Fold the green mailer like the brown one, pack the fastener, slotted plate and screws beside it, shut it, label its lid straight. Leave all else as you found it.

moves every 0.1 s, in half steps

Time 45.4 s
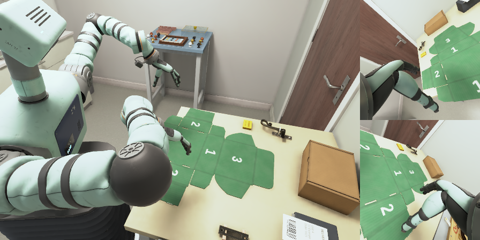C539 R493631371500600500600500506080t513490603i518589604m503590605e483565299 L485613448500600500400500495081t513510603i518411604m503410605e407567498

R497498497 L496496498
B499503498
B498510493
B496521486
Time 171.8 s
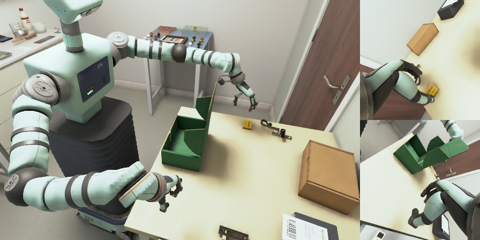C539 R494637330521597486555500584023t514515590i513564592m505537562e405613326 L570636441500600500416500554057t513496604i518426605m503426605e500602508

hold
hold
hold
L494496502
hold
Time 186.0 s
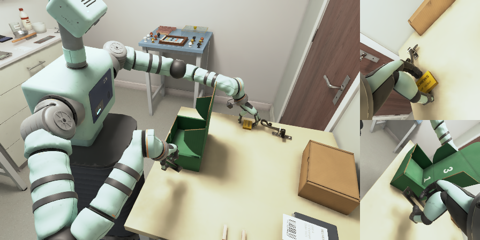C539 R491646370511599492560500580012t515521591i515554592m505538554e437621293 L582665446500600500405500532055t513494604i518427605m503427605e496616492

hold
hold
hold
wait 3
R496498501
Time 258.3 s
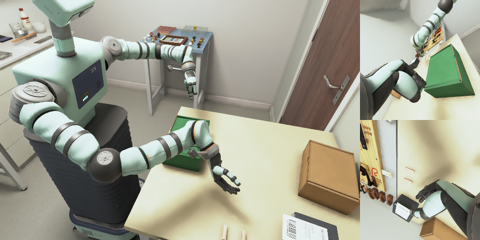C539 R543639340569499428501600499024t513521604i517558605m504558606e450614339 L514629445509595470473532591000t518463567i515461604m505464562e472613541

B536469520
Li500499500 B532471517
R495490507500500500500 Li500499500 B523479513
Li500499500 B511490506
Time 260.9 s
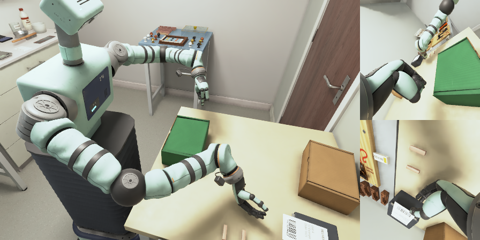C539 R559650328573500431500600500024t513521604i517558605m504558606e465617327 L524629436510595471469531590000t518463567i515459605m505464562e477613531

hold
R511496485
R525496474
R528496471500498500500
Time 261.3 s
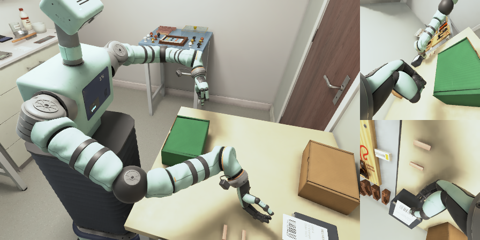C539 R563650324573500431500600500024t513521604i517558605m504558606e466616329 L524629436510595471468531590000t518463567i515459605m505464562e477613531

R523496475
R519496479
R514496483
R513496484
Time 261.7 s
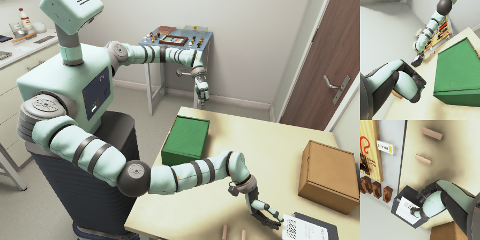C539 R568650320573500432500600500024t513521604i517558605m504558606e469614332 L524629436510595471469531590000t518463567i515459605m505464562e477613531

R511498485
R505496490
hold
hold
hold
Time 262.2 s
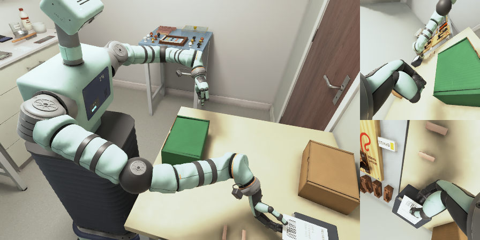C539 R570650318573500432500600500024t513521604i517558605m504558606e470613333 L524629436510595471469531590000t518463567i515459605m505464562e477613531

hold
R497498500t500502500i500497500m500496499
Rt500504500i500495500m500494499
Ri500495500m500495500
Rt500504500i500495500m500496500
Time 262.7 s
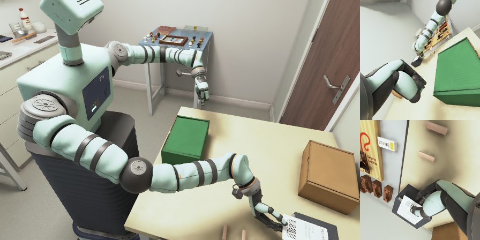C539 R570650318573500432500600500016t513524604i517553605m504553605e470613334 L524629436510595471468531590000t518463567i515459605m505464562e477613531

Ri500495500m500496500
Rt500503500i500495500m500495500
Rt500503500i500494500m500495500
Rt500504500i500494500m500495500
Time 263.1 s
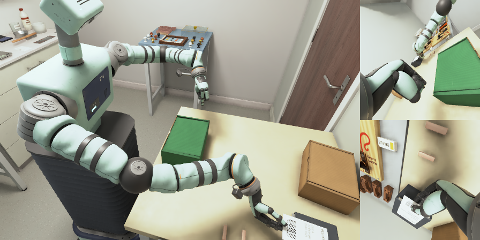C539 R570650318573500432500600500008t513527604i517548606m504548605e470613334 L524629436510595471469531590000t518463567i515459605m505464562e477613531

Ri500494500m500495500
Rt500504500m500495500
Rt499504500m500497500
hold
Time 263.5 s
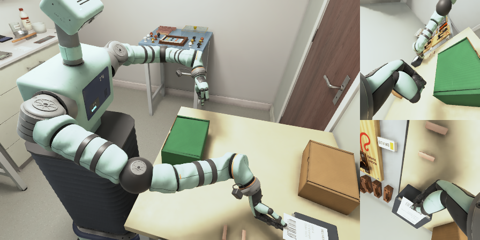C539 R570650318573500432500600500000t513531605i517542606m504543606e470613334 L524629436510595471469531590000t518463567i515459605m505464562e477613531

Rt500502499i500497499
Rt501508497i500493497m500496498
Rt502514495i499489496m500494497
Rt502515494i499490496
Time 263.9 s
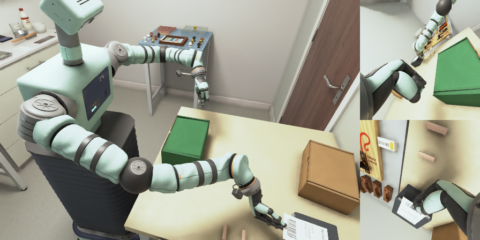C539 R570650318573500432500600500000t513532604i518540605m503541605e470613334 L524629436510595471468531590000t518463567i515459605m505464562e477613531

hold
Rt501515494i498489495m501494497
Rt500513495i497492496m501495497
Rt500510496i498494497m501496498
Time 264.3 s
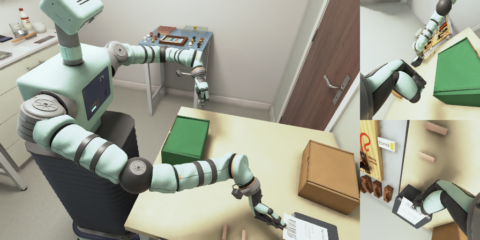C539 R570650318573500432500600500000t513532604i518540605m503541605e470613334 L524629436510595471469531590000t518463567i515459605m505464562e477613531

Rt501511496i499493497
R497494500i500493497
R497486500
R496476498
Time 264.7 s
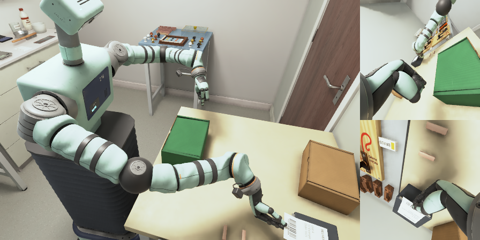C539 R570649318573500432500600500000t513532604i518540605m504541605e470613333 L524629436510595471468531590000t518463567i515459605m505464562e477613531

R494462500
R492450499t501510497i499494498
R481442506t501506498m500496498
R467436510t501507498
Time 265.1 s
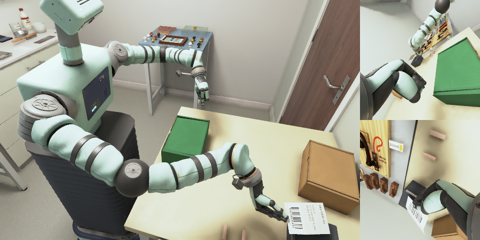C539 R568640319574500432500600500000t512535603i518540605m504540605e469610329 L524629436510595471469531590000t518463567i515459605m505464562e477613531

R458440515t502508497i499492497m500497498
R453450516t502509496i499491496m500496498
R468470511t502511496i499490496
Rt503512496i498491496m500495498
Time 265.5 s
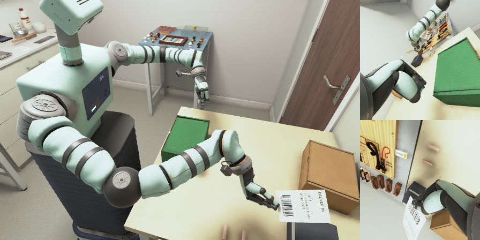C539 R560630322574500432500600500000t512536603i520536604m503540605e465608322 L523629436510595471469531590000t518463567i515459605m505464562e477613531

R497496500t502511496i497494497m500496498
Rt502507497i497496498
Rt502507497i497495497m501496498 B499500500
Ri498494497 B491500498
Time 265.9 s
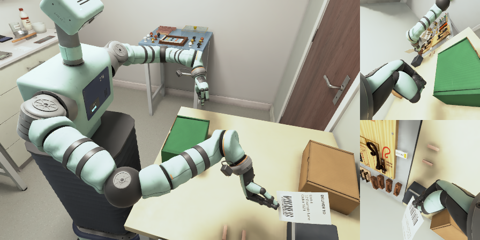C539 R560630322573500432499600500000t511537603i518537603m503540605e465608322 L524629436510595471469531590000t518463567i515459605m505464562e477613531

B476500495
Rt503508497 B461499493
Rt504506499i500495498 B452499492
Rt504503500i501496499m501496498 B451500492
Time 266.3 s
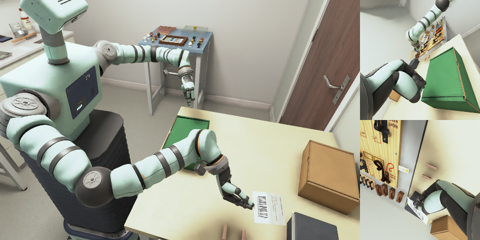C539 R539629321572500430500600500000t509537603i516538604m503540606e448608322 L505628437510595470471531590000t518463567i515459605m505464562e464613532

B459500492
B473499495
Rm500497498 B489500498
Rt504504499
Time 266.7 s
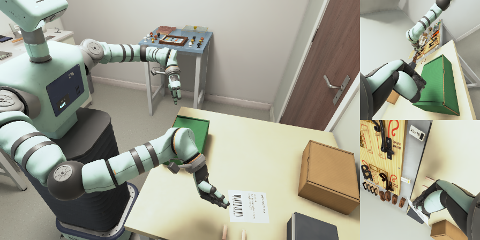C539 R528629321571500430500600500000t509536603i517536603m504540606e434608325 L496629437509595470472531591000t518463567i515459605m505464562e453613533

hold
hold
hold
hold
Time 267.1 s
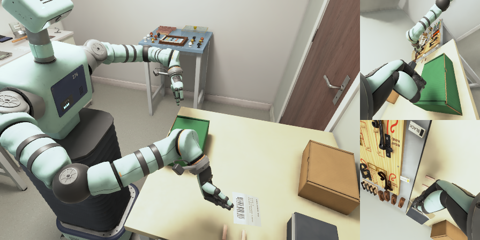C539 R529629321571500430500600500000t510536603i517536603m504541606e434608325 L497629437509595470472531591000t518463567i515459605m505464562e454613533

hold
hold
hold
hold
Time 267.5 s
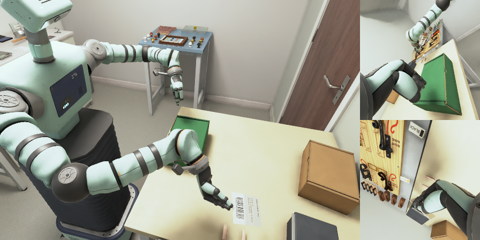C539 R530630321571500430499600500000t510536603i517536603m504541606e434608325 L497629437509595470472531591000t518463567i515459605m505464562e454613533

R492494506499496498500 L516502484500508500500
R488494513499492498500 L534506469500516500500
R487498522497488497500 L543510461500520500500
R486498530495484497500 L545510460500520497500
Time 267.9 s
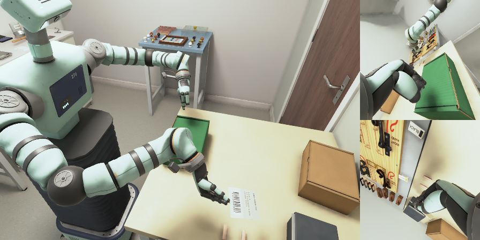C539 R528630325576498435501600498000t510536603i517536603m504541606e433609323 L505631431505595470483531594000t518463567i515459605m505464562e459616525

R481494542493476495500 L546510461500518497500
R476492552493472495500 L541508465500516500500
R474492553493470495500 L522504479500510500500
R474492553492470494500 L504500492
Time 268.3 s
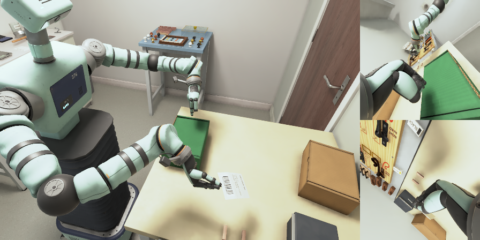C539 R524628337588492453506600493000t510536603i517536603m504541606e429610318 L512633424502595469492531595000t518463567i515459605m505464562e465617513

R474492556492470494500 L497496500500500497500
R476492555492470494500
R478494555492470494500
R478494555492470494500
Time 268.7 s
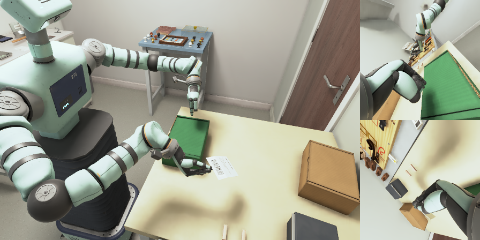C539 R520627348595486471512599490000t510536603i517536603m504541606e425610315 L512633425502595469493531595000t518463567i515459605m505464562e465617513

R477494553492470494500
R477494553492468494500
R477492553492468494500
R477492553493470495500
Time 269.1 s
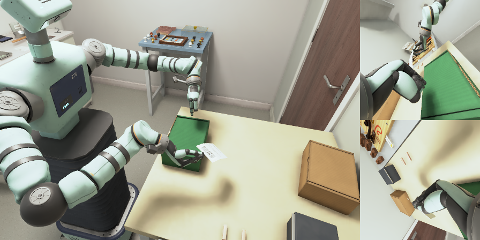C539 R515626362598480498520597487000t510536603i517536603m504541606e423610313 L512633424503595469493531595000t518463567i515459605m505464562e465617513

R478494555493470495500
R480496554492470494500
R480498554492470494500
R480502554492468494500
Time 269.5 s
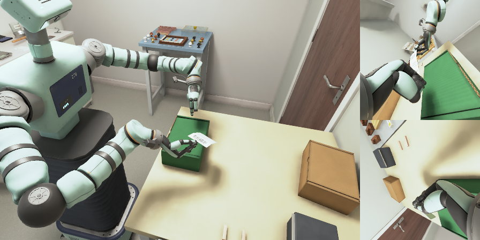C539 R511626374596477518526596487000t510536603i517536603m504541606e422610312 L512633425503595469493531595000t518463567i515459605m505464562e465617513

R480504554492468494500
R480504554492470494500
R483506554492470494500
R484508553493470495500
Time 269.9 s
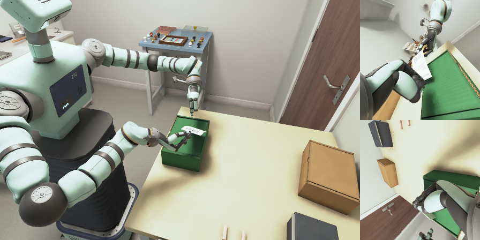C539 R506628388586474544534593488000t510536603i517536603m504541606e422610312 L512633424503595469493531595000t518463567i515459605m505464562e465617513

R485508544493474495500
R486506536496478495500
R491502526497484497500
R493500516496490498500
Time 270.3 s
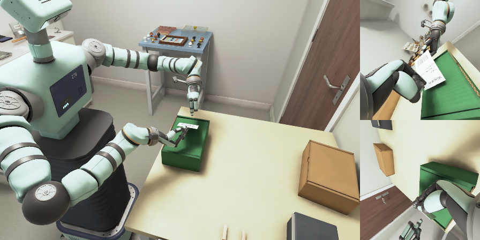C539 R504630396578473556538592490000t510536603i517536603m504541606e423610313 L512633424503595469493531595000t518463567i515459605m505464562e465617513

R495498510
hold
hold
hold
